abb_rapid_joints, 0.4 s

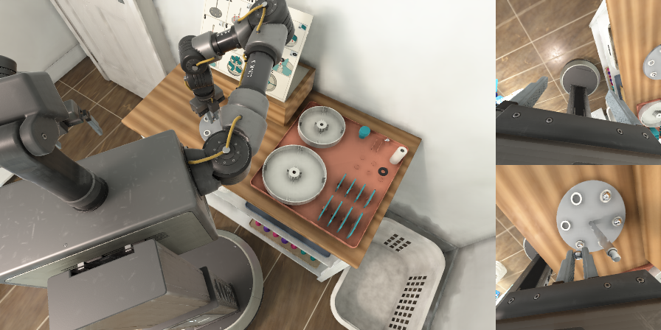R joints 103 41 -116 125 -72 1 -31, 420 -283 130, -4 -2 -100, 37 -93 0, 15. L joints 122 18 -94 131 -74 27 -155, 371 110 312, 0 0 -100, 0 -100 0, 110. Torso joints 753. Base. Camera -242 -226 1003, 44 -11 -89, -35 -93 -6
T_ROB_R: MoveAbsJ [102.9,41.3,-115.6,124.6,-72.2,0.8,-30.8], vmax, fine, tool0;
T_ROB_R: g_MoveTo 15.4;
T_ROB_L: MoveAbsJ [122.1,18.5,-93.8,131.0,-74.0,27.0,-154.6], vmax, fine, tool0;
T_ROB_L: g_MoveTo 110.0;
Set_torso [753.0];
Set_base [0.0,0.0,0.0];

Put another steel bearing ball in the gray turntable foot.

T_ROB_R: MoveAbsJ [99.3,34.6,-114.6,109.5,-69.9,1.4,-42.0], vmax, fine, tool0;
T_ROB_R: g_MoveTo 0.4;
T_ROB_L: MoveAbsJ [122.1,18.4,-93.8,131.0,-74.0,27.0,-154.5], vmax, fine, tool0;
Set_base [0.2,-0.1,0.0];
